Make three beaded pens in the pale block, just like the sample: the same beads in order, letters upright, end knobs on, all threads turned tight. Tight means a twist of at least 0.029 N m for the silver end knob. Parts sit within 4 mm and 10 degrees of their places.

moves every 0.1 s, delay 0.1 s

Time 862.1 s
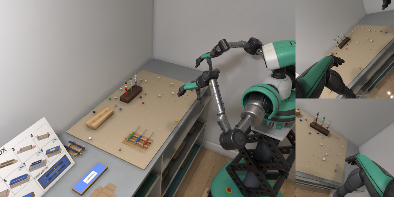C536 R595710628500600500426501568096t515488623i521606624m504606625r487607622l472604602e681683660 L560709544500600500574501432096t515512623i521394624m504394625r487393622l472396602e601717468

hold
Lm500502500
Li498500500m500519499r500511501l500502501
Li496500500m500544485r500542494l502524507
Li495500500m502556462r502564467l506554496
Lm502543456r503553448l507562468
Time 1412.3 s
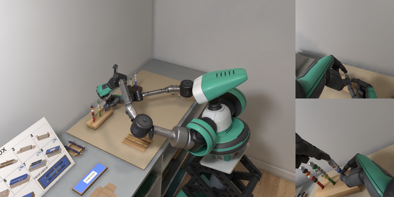C536 R433753577429536440435500576000t516536624i517555626m507545563r490543556l478542551e566736606 L432728576490591539596499527007t515469624i516438626m506456564r490459558l478460552e492712486

L503500502498454500500m500500502r500501503l500500503
L503500502499467500500i500499500m500503504r500501506
L502500501499483500500m500501507l500501506
L501500499
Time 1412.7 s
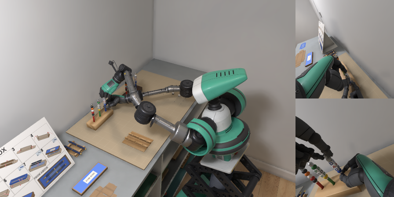C536 R433753578429536440435500576000t516536624i517555626m507545563r490543556l478542551e566736606 L432728577469591527565499576008t515470624i515436626m506457567r490460562l478460554e496708507

Lt500501500m500499504r500500502
Lm500499503r500500502l501500502
hold
Lt500496500i500506500m500500502r500500502
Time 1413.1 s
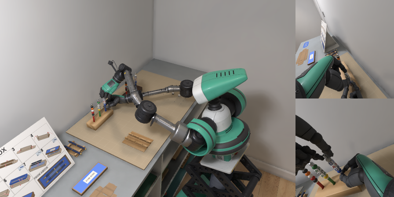C536 R433753577429536440435500576000t516536624i517555626m507545563r490543556l478542551e566736606 L432728576469592525563500578009t515471624i515436626m506457573r490460565l479461559e497708509

L500499500500501500500t500495500
L500498500i500507500m500500501
L500498500500502501500t500496500i501507500
L500499500500506501500t500496500i500504500
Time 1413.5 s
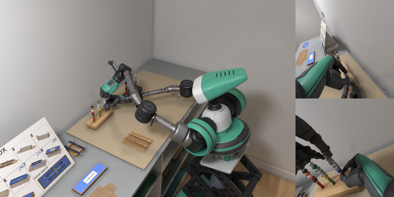C536 R433753577429536440435500576000t516536624i517555626m507545563r490543556l478542551e566736606 L432728576469592526564500577003t515467624i516441626m506457574r490460566l479461559e497708509

L500500499500515500500t501497499i501505498
L499500499501526499500t501492497i502509496m500500497r500499498l500499498e491502466
L498499498501537499500t501488496i502512495r500500497l500500497
L498499498501544500500m500500497
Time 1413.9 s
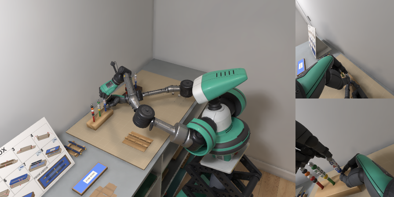C536 R433753578429536440435500576000t516536624i517555626m507545563r490543556l478542551e566736606 L432728577478592534583500555001t515466624i516444626m506457573r490460565l479461558e495708500

L498500499501548500500m500500497r500500497l501500497e493515459
L497499500501549499500m500500497r500500497
L497498500501549500500i502512496m500500497l501499498
L497498501501547500500m500500497r500500497l500500498
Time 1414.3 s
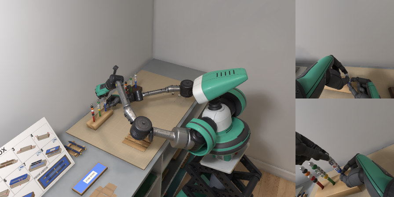C536 R433753578429536440435500576000t516536624i517555626m507545563r490543556l478542551e566735606 L432728577506592539599499487000t514465624i516444626m507456569r491460561l479461555e491714484

L497498501502541500500
L498499502502531500500t502489497m500500497r499500497l500500498
L499499501501516500500
L500499500501505500500m500500497r500499498l500499498
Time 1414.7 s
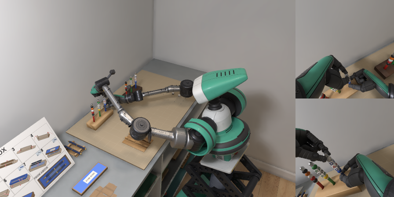C536 R433753578429536440435500576000t517536624i517555626m507545563r490543556l478542551e566735606 L431728577525591532578499438000t514465624i516444626m507456566r490460559l479460553e490719488

hold
hold
Li502511496m500499498r499499499l500499499
L501498500
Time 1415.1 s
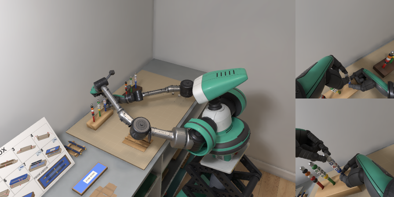C536 R433753577429536440435500576000t517536624i517555626m507545563r490543556l478542551e566735606 L431728577526591532577500437000t514465624i516444626m507456564r491459557l479460551e490719489

hold
L500497499t503489496r500498499l500499500
hold
hold
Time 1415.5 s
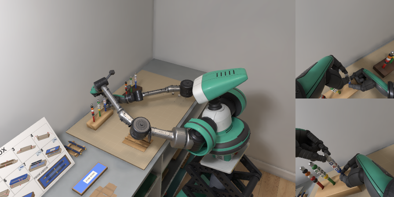C536 R433753578429536440435500576000t517536624i517555626m507545563r490543556l478542551e566735606 L431728577526591532578500437001t514466624i516444626m507455562r490458556l478458551e490719489

hold
L501499500500497500500t502493498i501507498e500496497
L501499499500490500500t500499500i500501500e501495489
L502499498499474500500t500501500i500499500
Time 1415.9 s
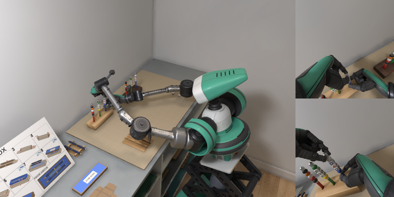C536 R433753578429536440435500576000t517536624i517555626m507545563r490543556l478542551e566735606 L431728577525591533580500440002t515466624i516443626m507455562r490457556l478458551e490718489

L504499498499459500500t500502500i500499500
L505499499499450500500t500502500i500499499
L505500500499446500500t501503500i500498499
L504501501499444501500t500504500i499493499m500501503r500502502l500501502e507480532
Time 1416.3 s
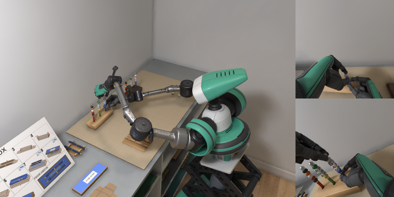C536 R433753577429536440435499576000t516536624i517555626m507545563r490543556l478542551e566736606 L432727576502591541600499498005t514468624i516442626m507455562r490457556l478458551e491715483

L503500502499444501500t501502500i499494500m500501504r500501504e510480549
L503499502498451501500m500501508r500503505l501502505
L503499502498461500500m500499505r500501506l500501503
L502502500499476500500m500500503l501502504
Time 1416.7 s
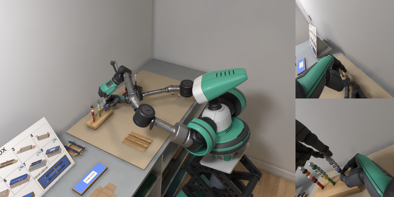C536 R433753578429536440435500576000t516536624i517556626m507545563r490543556l478542551e566736606 L432727577475591533578500562010t515470624i515436625m507456567r490459559l478459553e495707500

Lm500500502r500500504l501502503
L501500499i500501500m499500502l501501503
Lr500500502
Rt503516494i502484493 Lm500500502
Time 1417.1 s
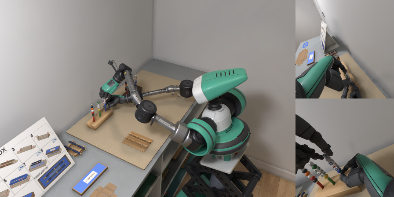C536 R433753577429536440435500576000t516536624i517556626m507545563r490543556l478542551e566736606 L432728576468591526563500577010t515470624i515435626m506456571r490460565l479462558e497707509

Lm500500502r500500501l500500501
L500500500m500500502
L500501500m500500502
hold
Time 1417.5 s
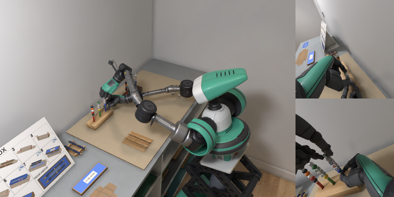C536 R433753578429536440435500576000t517536624i517556626m507545563r490543556l478542551e566736606 L432728576469591526564500577009t515470624i515436626m506456573r490460566l479461559e497707509

hold
hold
L500500500t500496500i500505500
L499500499
L499500499500501500500t500496500i501506500
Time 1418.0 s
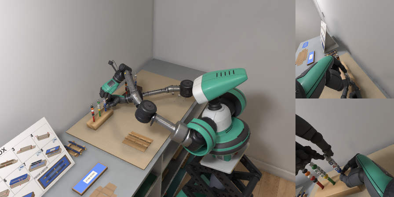C536 R433753577429536440435500576000t517536624i517556626m507545563r490543556l478542551e566736606 L432728577469591526564500577007t515469624i515438626m506456574r490460566l479461559e497707509

L500500499500504500500t500496500i501506500
L500499499500512500500t500496500i501506500
L499499499500522500500t500499500i500503499e493499471
L498500498500534499500t500495498i501506497m500500499r500500499l500499499
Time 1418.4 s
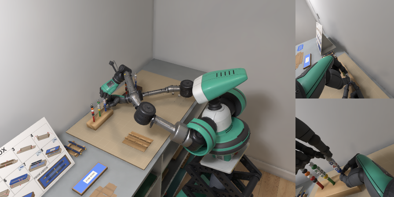C536 R433753578429536440435500576000t517536624i517556626m507545563r490543556l478542551e566736606 L432728577472591529573500568002t515466625i516443627m506456574r490460566l479461559e496708505

L498500498500543499500t501490496i502510495m500500497r500500497l501500497
L498499498501547499500t501488496i502510496
L497499499501549500500m500500497r500500497l501499497e495515465
L497499500501550500500i501510497m500500497r500500497l501499497
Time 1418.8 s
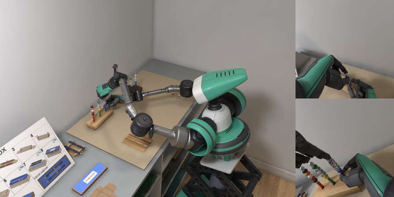C536 R433753577429536440435500576000t517536624i517556625m507545563r490543556l478542551e566736606 L431728576496592539599499511000t515465624i517444625m506456571r490460563l479461557e492712488

L497498501501548500500m500500497
L496498501502543500500m500500497r500500497l500500498
L497498501502535500500
L499499501502521500500m500500497r500499497l500500498
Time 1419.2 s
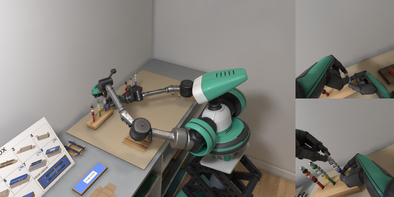C536 R433753577429536440435499576000t517536624i517555625m507545563r490543556l478542551e566736606 L431728576522592533584499446000t515465624i516444625m507456568r490460560l479460554e490717485

hold
hold
Lm500500497r499499498l500499499
hold
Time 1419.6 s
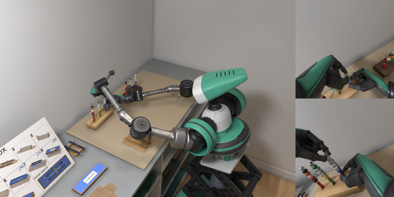C536 R433753577429536440435499576000t517536624i517555625m507545563r490543556l478542551e566736606 L431728577526591532577500437000t515465624i516444625m507456566r490459558l479460552e490719489

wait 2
L500498499t503490497m500499499r500498499l500499499
L500498499499500500500
hold
L501498500500500500500
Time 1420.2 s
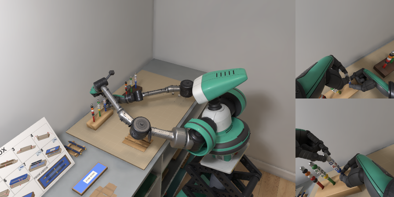C536 R433753577429536440435500576000t517536624i517555625m507545563r490543556l478542551e566736606 L431728576526591531577500437001t515465624i516444625m507455563r490457556l478458551e490718489

hold
L501498499500498500500t501495498i501505498
L501499499500495500500t500499500i500501500
L501499499500483500500t500501500i500499500
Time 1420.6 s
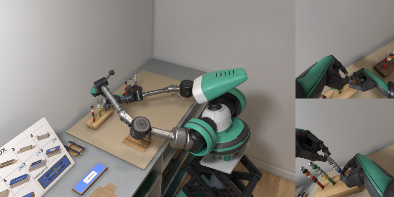C536 R433753577429536440435500576000t517536624i517555625m507545563r490543556l478542551e566736606 L431728576525591531578500438002t515466624i516443625m507455563r490457556l478458550e490718489

Re500501500 L503499499500466500500t501502500i500498500e503490480
L505499498499454500500t501502500i500498500
L505499499499450500500t500503500i499497500
L504500501500447500500i499497500
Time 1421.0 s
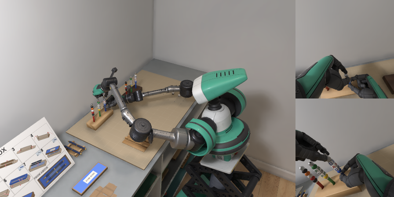C536 R433753577429536440435500576000t517536624i517555625m507545563r490543556l478542551e566736606 L431728576509592539598499478005t515468624i516441626m507455563r490457556l478458550e491715483

L504501502499444500500t500501500i499496500m500500502r500501502l500501501e508481540
L503500502499446500500t500501500m500501505r500502504l500501503e512481552
L503498502499454501500m500503506r500503505l501502506
L503499502498467500500m500500505r500501506l500500504
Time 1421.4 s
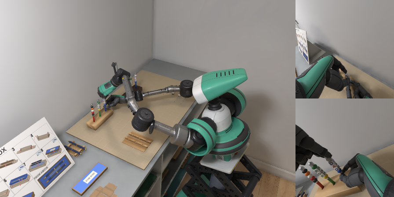C536 R433753577429536440435500576000t517536624i517555625m507545563r490543556l478542551e566736606 L431728576478591535584499555009t515470624i515437626m507455565r490458558l478459552e494707497

L502500501499483499500m499500504l500500502
Lm499499504r500499503l500500502
Lm500499503r500500502
L501500499499500500500m500500502r500500502
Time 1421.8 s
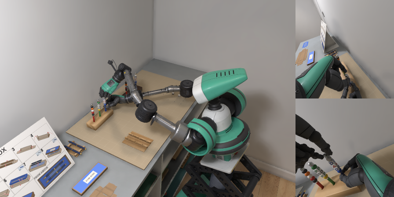C536 R433753578429536440435500576000t517536624i517555625m507545563r490543556l478542551e566736606 L431727576469591526563500577009t515470624i515436626m506456570r490459563l478460556e498707509

L502501500t500496501i501506500m500500503r500501502l501501503
L502501501499501500500i501507500
Lt500496500i501507500
L501500500500502500500t500494500i501507500
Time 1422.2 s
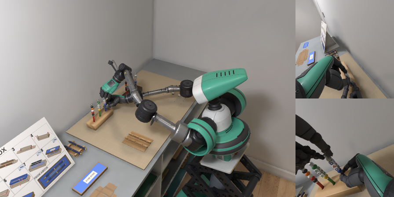C536 R433753578429536440435500576000t517536624i517555625m507545563r490543556l478542551e566736606 L432728577469592525564501577005t515468625i516440626m506456574r490460566l479461559e498707509

L501500500500506500500t500497499i500503499
L500499499500515500500t500493498i501507497m500500499r500500499l500500499
L498499498501526500500t501489496i502511495m500500497r500500497l500500497
L497499497501537499500t501487496i502512495l501500497e490505455
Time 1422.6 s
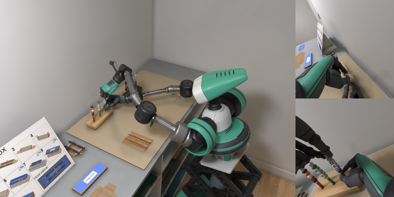C536 R433753578429536440435500576000t517536624i517555625m507545563r490543556l478542551e566736606 L432728577472592528572501569002t515466625i516443626m506456574r490460566l479461560e496707505

L498499498500544499500m500500497r500500497
L498499499501548499500i502512496m500500497r500500497l501499497
L497499500501549499500m500500497
L496498500501549500500m500500497r500500497e496516484
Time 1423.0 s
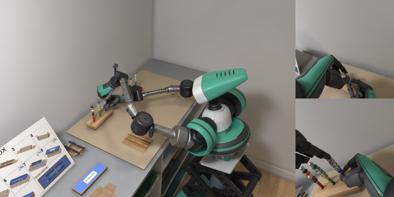C536 R433753578429536440435499576000t517536624i517555625m507545563r490543556l478542551e566736606 L432728577495592539599500514000t515465624i516444625m506456571r490460562l479461556e492711487

L496498500502547500500m500500497r500500497l500500498e497512498
L497498501502541500500e496509513
L498498501502531500500m500500497r500499497l500500498
L500498501501516500500
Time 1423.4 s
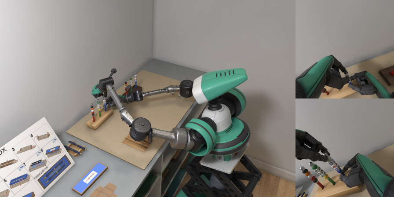C536 R433753577429536440435499576000t517536624i517555625m507545563r490543556l478542551e566736606 L431728576521592533586499449000t515465624i516444626m506456567r490460559l479460553e490717486

L500498500501505500500m500500497l500499499
hold
Lm500499498r499499499l500499499
L501499500500498500500t501493498i501508498r500499499
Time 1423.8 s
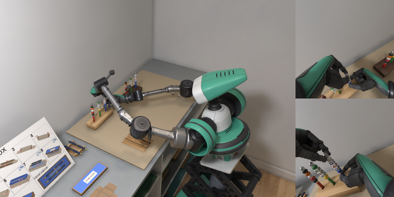C536 R433753577429536440435499576000t517536624i517555625m507545563r490543556l478542551e566736606 L431728576526592531577500436000t515465624i516444626m506456564r490459557l479459552e490718489

Rt501516494 L501499500500495500500t500499500i500501500m500500501r501500500l500501500
L501499499500486500500t500501500i500499500r500501501
L503499498499470500500t500502500i500499499
L505499499499456500500t501502499i500498499e505485486
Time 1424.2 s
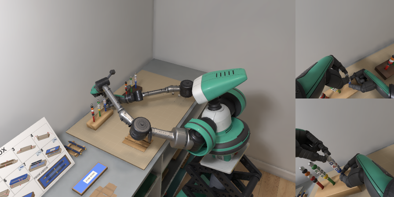C536 R433753578429536440435500576000t516536624i517555625m507545563r490543556l478542551e566736606 L431728577523591533583500445002t514466625i516442626m506455564r491459557l478460552e490718486

L505500500499450500500t501502500i500498500
L505501500499448501500t501505500i499493500m500500502r500500502l501500502
L504502501499445501500t500503500i499495500m500499504l501501505
L503501502499445501500t500502500m500501506r500499505e511481551
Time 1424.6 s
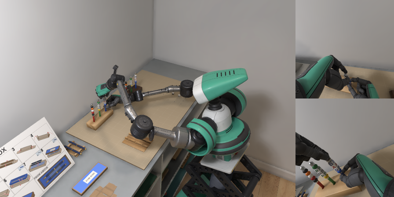C536 R433753577429536440435500576000t516536624i517555625m507545563r490543556l478542551e566736606 L432728576496592540599499513007t515469624i516439626m506455565r490460558l478460552e492711486

L503500503499452501500m500500504r500500504
L503498502498464501500r500500502l500500502
L502500500498480500500m500500502r500500502l500500502
Lr500500502
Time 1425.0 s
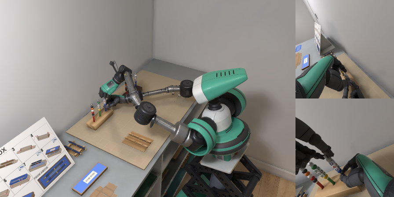C536 R433753578429536440435500576000t516536624i517555625m507545563r490543556l478542551e566736606 L432728577470591528568500573010t515471624i515436626m507456570r490459562l479461557e497706506

Lm500500502l500500502
L501500500500500500500m500500502r500500502
Lr500500502
hold
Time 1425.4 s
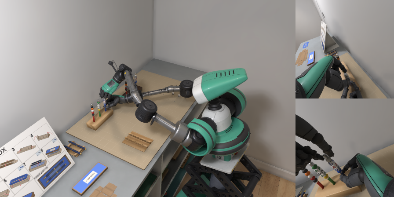C536 R433753577429536440435500576000t516536624i517555625m507545563r490543556l478542551e566736606 L432728576468591525564501577010t515471624i515436626m507456572r490459564l478461559e498706509

Lm500500501
L500499499t500499500i500501500
Lt500495500i500505500
L501498498
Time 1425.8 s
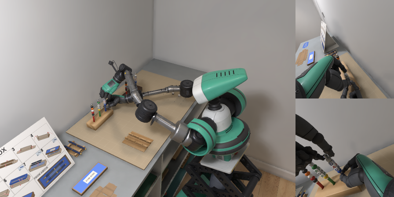C536 R433753577429536440435500576000t516536624i517555625m507545563r490543556l478542551e566736606 L432728577468591525564501577010t515471624i515436626m507456574r490459566l478461559e498706509

L501498497501501499500t500495500i500506500
L500498498501502499500t500495500i501506500
L500499499500508500500t500498500i501506500
Rt503517494 L500499499500518500500t500498499i500503499
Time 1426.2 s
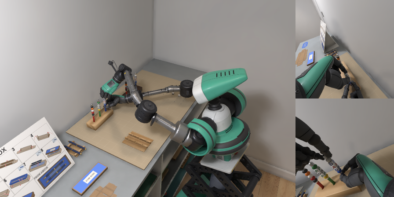C536 R433753577429536440435500576000t516536624i517555625m507545563r490543556l478542551e566736606 L432728576470592526565499576003t515466625i516441626m507456574r490459566l478461559e497706508

L498499498500530500500t501494497i501507497m500500499r500500499l501500499
L497500497501540500500t501488496i502510496m500500497r500500497l501500497e490507454
L497500498501546499500t501487496i502511496
L498499499501548499500m500500497r500500497
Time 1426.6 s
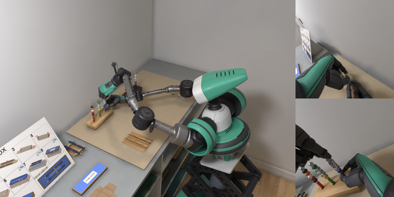C536 R433753577429536440435500576000t516536624i517555625m507545563r490543556l478542551e566736606 L432728576483592536590500544001t515466624i516443625m507456573r490459565l479461558e494708493

L497498499501549500500m500500497r500500497l501500497
L496498500501549500500m500500497e497514488
L496498500502545500500m500500497r500500497
L497498501502539500500m500500497r500500497l500500498
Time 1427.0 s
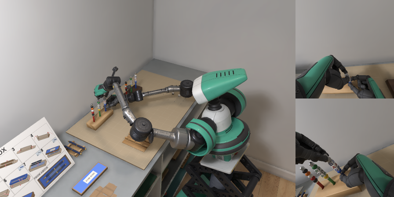C536 R433753577429536440435499576000t516536624i517555625m507545563r490543556l478542551e566736606 L431728576512592537596499473000t515465624i516443625m507456569r490460561l480461555e491715483

L498499501502527500500
L499499501501512500500m500500497r500499497l500499498
hold
Lm500500497
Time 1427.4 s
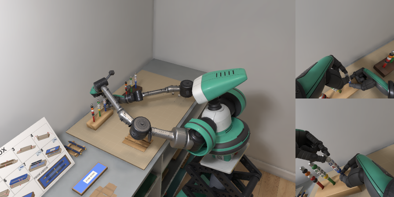C536 R433753577429536439435500576000t517536624i517555625m507545563r490543556l478542551e566736606 L431728576526591531577499437000t515465624i516443626m507456566r491460558l479461553e490718488

Lt502490497
L500499500501497500500t501495499i501505499m500500499
L501499500500494500500t500501500i500499500m500500501
L502499499499482500500
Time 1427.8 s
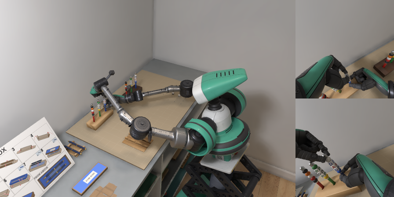C536 R433753577429536440435500576000t517536624i517555625m507545563r490543556l478542551e566736606 L431728576526591532578500438001t515465624i516443626m507456563r491459557l479460552e490718488

L504499499499465500500t500502500i500499500
L505500499500453500500t500502500i500498500m500500501e506485486
L505500499500449500500t500503500i499497500
L505501501499447500500t500503500i499495499m500501503r500501502l500501502
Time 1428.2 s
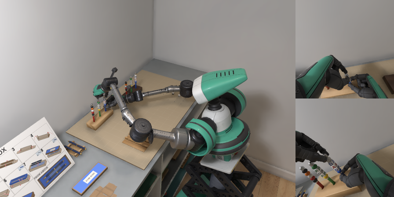C536 R433753577429536440435500576000t516536624i517555625m507545563r490543556l478542551e566736606 L431728576509591540598499480004t515467624i516441626m507456565r491459557l479460552e491714482

L504501502498444500500m500502504r500501506l500501505
L504500503498447501500m500502505e511483554
L504499503498455501500e515487553
L503499501499468500500r500500502l500500502
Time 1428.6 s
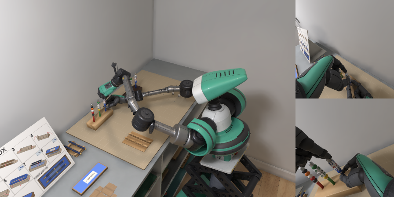C536 R433753578429536440435500576000t516536624i517555625m507545563r490543556l478542551e566736606 L432728576478591534583499556008t515470624i515436625m507458569r491460562l479461556e495707497

L502501500499485500500m499500502r500500502l500500502
L501501500499496500500m499500502
Lr499500502l500500502
Lm500499502
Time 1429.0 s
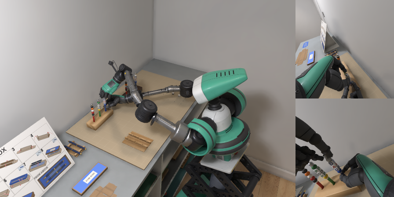C536 R433753577429536440435500576000t516536624i517555625m507545563r490543556l478542551e566736606 L432728576468591526563500577008t515470624i515436625m506458572r491460564l479461558e498706508

hold
Lr500500501
L500500500m500499501
Lm500499501
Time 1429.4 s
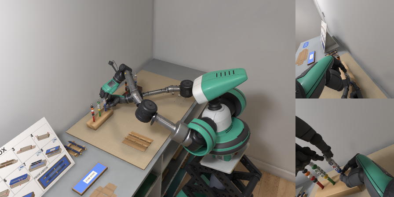C536 R433753578429536440435500576000t516536624i517555625m507545563r490543556l478542551e566736606 L432728576469591525563500577009t515470624i515435625m506457573r490460566l478461560e498706508

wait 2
L500499500t500495500i500504500
L500498500500501500500
hold
L500499500501503500500t500496500i500504500
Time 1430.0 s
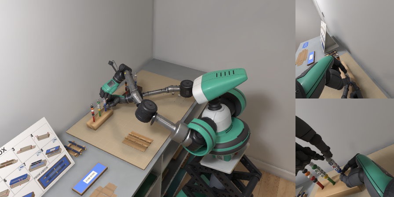C536 R433753577429536440435500576000t516536624i517555625m507545563r490543556l478542551e566736606 L432728576469592526564500577004t515466624i515439625m506456574r490460566l478461560e498706508

L500499500501512500500t500496500i500504500
L499499499500523500500t500496500
L498500497500534499500t500498499i500502499
L497500497501542499500t501493498i501506498m500500498r500499498l501499498e490510454
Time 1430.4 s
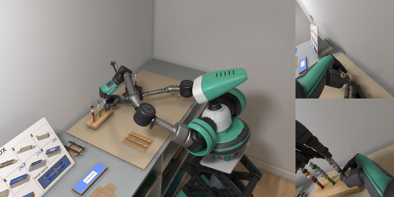C536 R433753578429536440435500576000t516536624i517555625m507545563r490543556l478542551e566736606 L432728577474591531577500564001t515464625i516440626m506456574r490460566l478461560e496706501

L497500498501547500500t501489496i502510496m500500497r500500497
L497499499501549500500l501499497
L496499499501549500500t501489496i502511496m500500497r500500497e496516478
L496499500501548500500m500500497r500500497l500500498
